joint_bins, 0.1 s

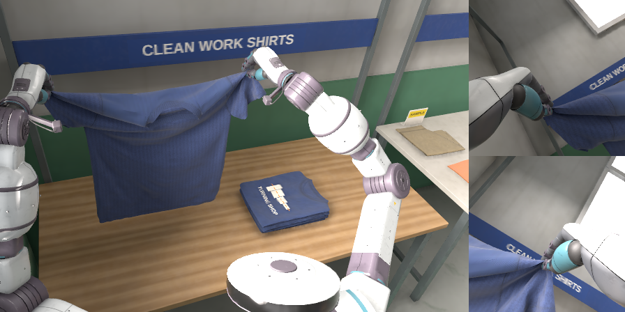R joints 148 43 -59 99 50 -70 46, 802 -152 698, 77 14 -62, 61 11 78, 0, tips 20 52 154, 29 67 156, 6 62 153. L joints 131 54 -28 86 66 -69 9, 795 447 704, 77 -17 -61, -60 13 -79, 0, tips 21 -49 154, 30 -63 155, 6 -63 155. Torso joints 281. Base. Camera -255 331 1262, 72 -31 -62, -34 -94 8

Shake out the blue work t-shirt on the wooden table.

128 128 128 129 128 128 128 0 128 128 128 128 128 128 128 128 128 128 128 128 129 128 128 128 0 128 128 128 128 128 128 128 128 128 128 126 128 128
